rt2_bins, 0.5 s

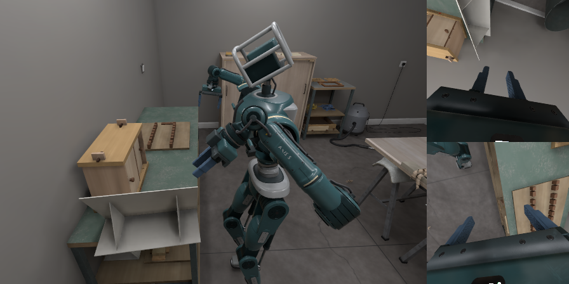R 245 -429 335, 16 0 -99, 99 0 16, 110. L 325 402 461, 71 0 -70, 0 100 0, 38. Base. Camera 324 933 840, -7 -87 -49, -100 8 0

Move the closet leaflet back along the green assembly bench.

0 128 128 128 128 128 128 1 128 128 128 128 128 128 166 125 124 80
